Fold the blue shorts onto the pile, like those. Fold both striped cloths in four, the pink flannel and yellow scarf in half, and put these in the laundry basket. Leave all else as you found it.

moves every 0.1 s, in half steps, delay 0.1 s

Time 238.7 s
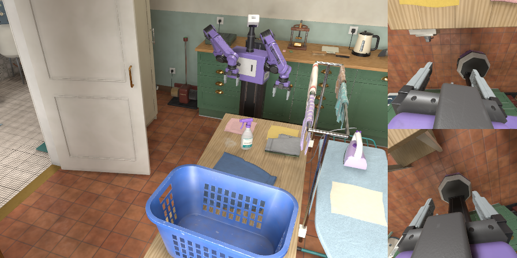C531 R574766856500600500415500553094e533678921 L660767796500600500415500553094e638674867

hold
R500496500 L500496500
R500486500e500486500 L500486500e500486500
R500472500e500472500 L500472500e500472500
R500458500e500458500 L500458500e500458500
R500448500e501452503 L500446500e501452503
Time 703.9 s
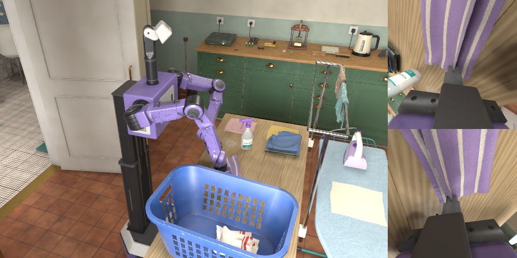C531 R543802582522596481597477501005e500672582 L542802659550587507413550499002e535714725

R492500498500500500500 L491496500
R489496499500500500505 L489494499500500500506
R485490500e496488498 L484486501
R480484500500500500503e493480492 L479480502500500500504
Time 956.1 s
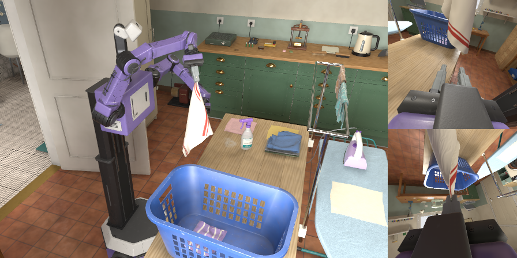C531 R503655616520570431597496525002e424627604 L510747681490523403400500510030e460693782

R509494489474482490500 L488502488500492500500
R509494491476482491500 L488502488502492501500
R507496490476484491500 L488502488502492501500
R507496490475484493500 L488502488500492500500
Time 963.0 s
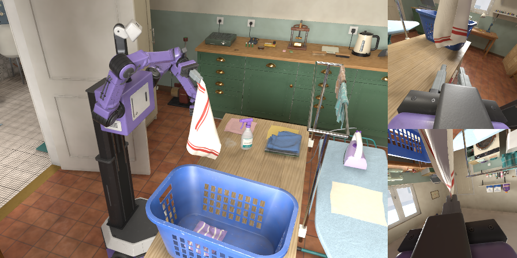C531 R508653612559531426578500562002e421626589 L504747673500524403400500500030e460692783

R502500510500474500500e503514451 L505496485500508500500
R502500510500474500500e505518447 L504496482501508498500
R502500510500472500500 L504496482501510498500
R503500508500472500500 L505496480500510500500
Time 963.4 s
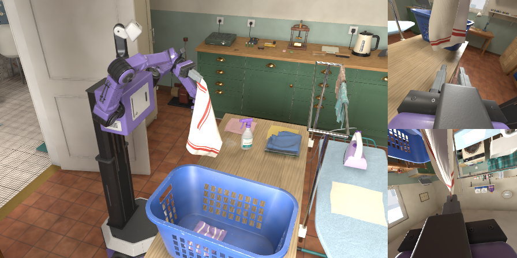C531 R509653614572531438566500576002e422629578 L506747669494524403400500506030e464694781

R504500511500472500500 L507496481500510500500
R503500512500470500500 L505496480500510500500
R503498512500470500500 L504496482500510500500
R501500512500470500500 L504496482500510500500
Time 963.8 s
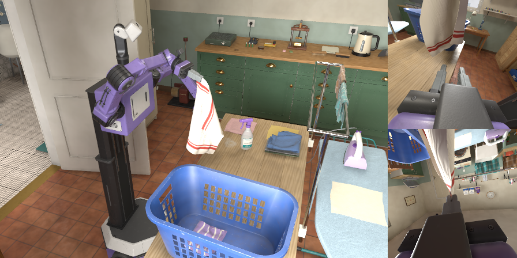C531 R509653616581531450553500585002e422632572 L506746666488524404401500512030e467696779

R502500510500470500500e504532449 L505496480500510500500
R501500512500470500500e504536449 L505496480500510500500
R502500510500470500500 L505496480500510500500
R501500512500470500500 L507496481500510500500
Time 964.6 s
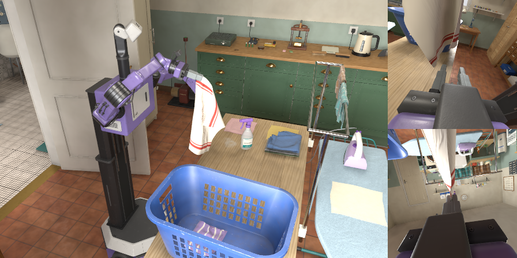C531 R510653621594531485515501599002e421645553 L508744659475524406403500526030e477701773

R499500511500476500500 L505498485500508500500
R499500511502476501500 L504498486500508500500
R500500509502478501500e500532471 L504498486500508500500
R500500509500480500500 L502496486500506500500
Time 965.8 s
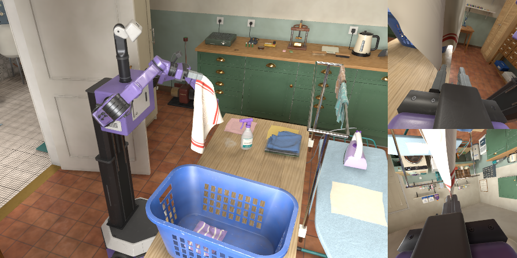C531 R510653623595531507493500600002e420652546 L510744654467524409406500534030e481702769

hold
hold
hold
hold
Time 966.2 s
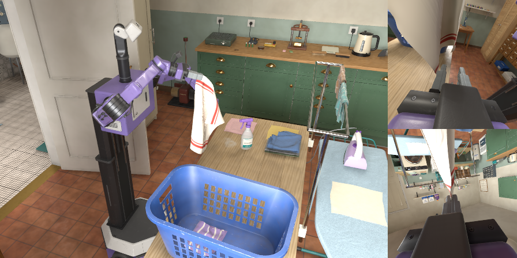C531 R510653623595531507493500600002e420652546 L510744654467524409406500534030e481702769

hold
hold
hold
hold
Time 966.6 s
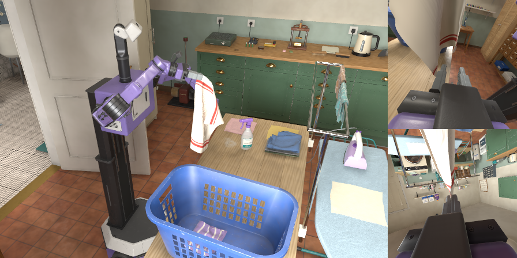C531 R510653623595531507493500600002e420652546 L510744654467524409406500534030e481702769

hold
hold
hold
hold
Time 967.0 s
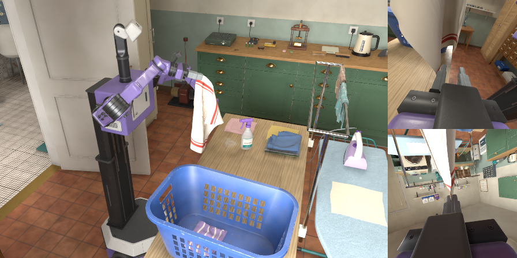C531 R510653623595531507493500600002e420652546 L510744654467524409406500534030e481702769

hold
hold
hold
hold
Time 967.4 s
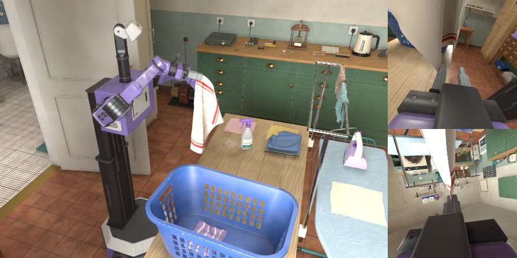C531 R510653623595531507493500600002e420652546 L510744654467524409406500534030e481702769

hold
hold
hold
hold
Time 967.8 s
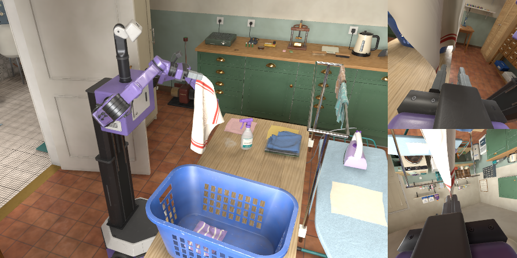C531 R510653623595531507493500600002e420652546 L510744654467524409406500534030e481702769

hold
hold
hold
hold
hold
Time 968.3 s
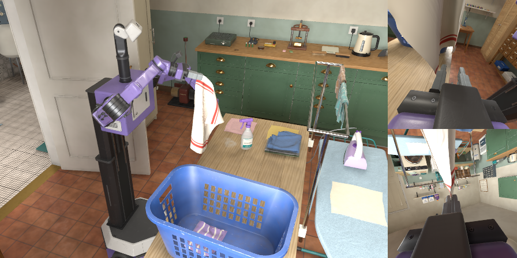C531 R510653623595531507493500600002e420652546 L510744654467524409406500534030e481702769

hold
hold
hold
hold
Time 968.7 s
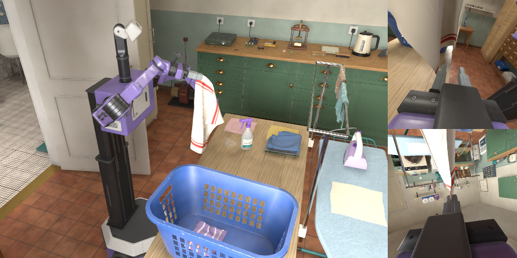C531 R510653623595531507493500600002e420652546 L510744654467524409406500534030e481702769

hold
hold
hold
hold
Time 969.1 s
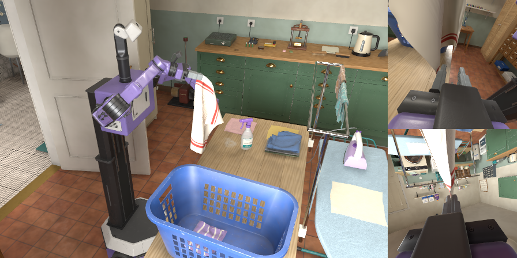C531 R510653623595531507493500600002e420652546 L510744654467524409406500534030e481702769

hold
hold
hold
hold
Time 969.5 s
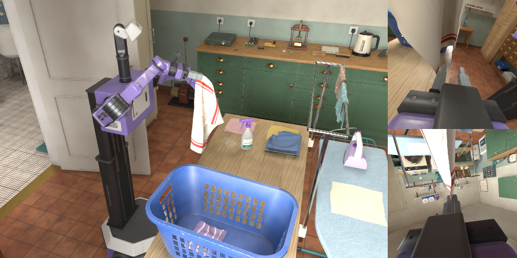C531 R510653623595531507493500600002e420652546 L510744654467524409406500534030e481702769

hold
L501500487496506498503
L503500475492514498500
R500500500 L504500462487520499500
L501500454484524497500
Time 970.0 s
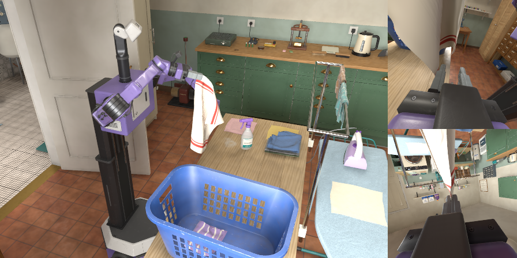C531 R509653623595531507493500600002e420652546 L510744651461520410409502541033e485705764

L495500445480528495500
L486498439478532494500e544542423
L479500435482526496500e536540426
L474502433486520498500e527532436
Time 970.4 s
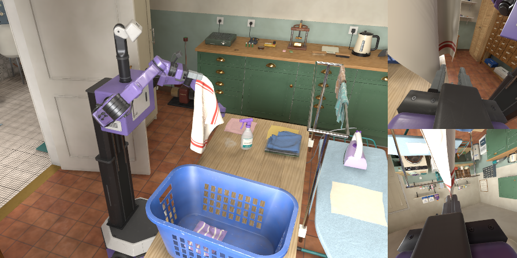C531 R510653623595531507493500600002e420652546 L508744640445510417418511556033e493712751

L467502438e517524453
L463504446e511516467
L464504455
L468504465
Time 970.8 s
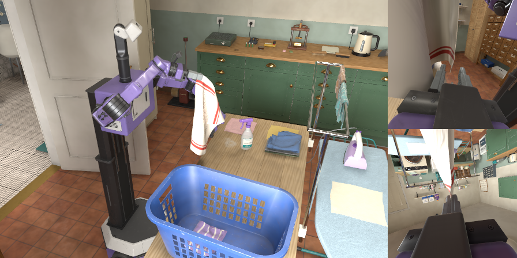C531 R510653623595531507493500600002e420652546 L502744629441508420421514559033e496715744

L477504478
hold
hold
L500500500500500500484
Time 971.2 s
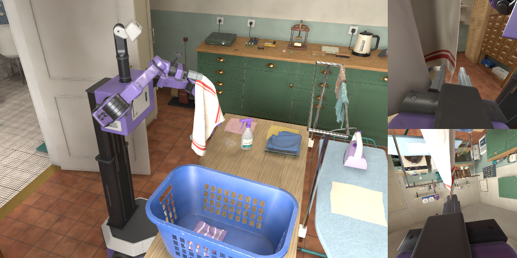C531 R510653623595531507493500600002e420652546 L499745626441508419421514559033e496716743

hold
hold
hold
L500498500500500500483
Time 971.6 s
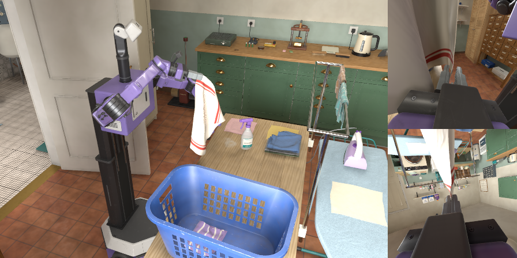C531 R510653623595531507493500600002e420652546 L499745626441508419421514559017e496716743

hold
hold
L500500500
hold
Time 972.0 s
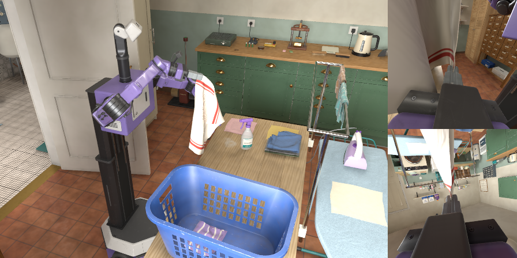C531 R510653623595531507493500600002e420652546 L499745626441508419421514559002e496716743

hold
hold
hold
hold
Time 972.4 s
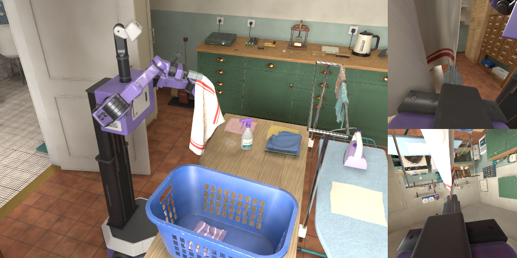C531 R510653623595531507493500600002e420652546 L499745626441508419421514559002e496716743

L500500500
hold
hold
hold
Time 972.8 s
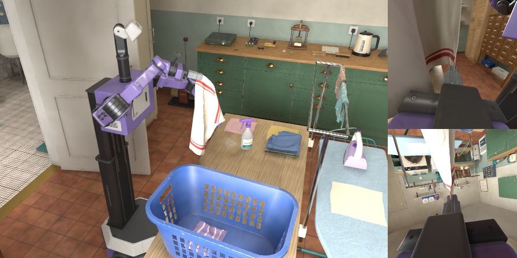C531 R510653623595531507493500600002e420652546 L499745626441508419421514559002e496716742

hold
R494498493500510504500 L504494511505498498500
R491498487501520507500 L506488520511496496500
R488496483502526510500 L509482528515494496500
R485496484502528510500 L509482528514494498500
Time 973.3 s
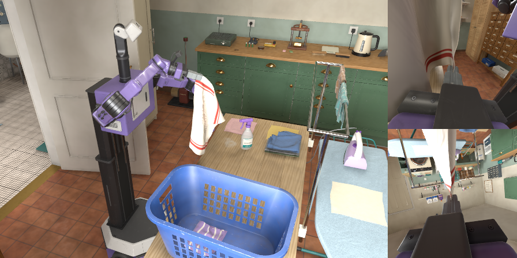C531 R508653621594534498503499600002e420648549 L500743629443513419420512558002e496712746

R486498483502530510500 L509482528514494498500
R488500479502530510500 L510482527514494498500
R488498479504530511500e498470532 L510482527517494497500
R487498481504530511500 L509482528517494497500
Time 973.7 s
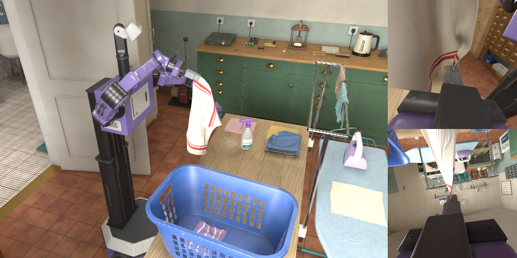C531 R506652618590539483519498598002e418643553 L502740633446521418418508556002e495708750

R488498483504530511500 L508482530517494497500
R488498483501530512500 L508482530514494498500
R485498484501532512500 L510482531516494499500
R485500484501532512500 L510482531517494497500
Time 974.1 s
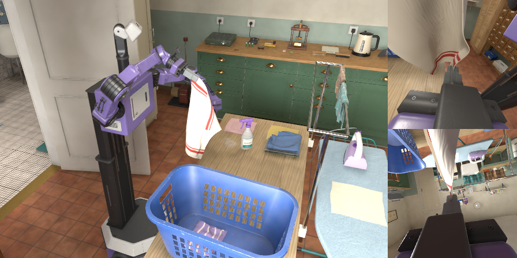C531 R504652615581547465540499592002e417636561 L504737640451531419415503553002e492701757

R486500483504532511500 L510480531517494497500
R486500483504532511500 L510480531517494497500
R486500483507532510500 L508480530518494495500
R485502484510532511500e497480540 L509480533517494492500
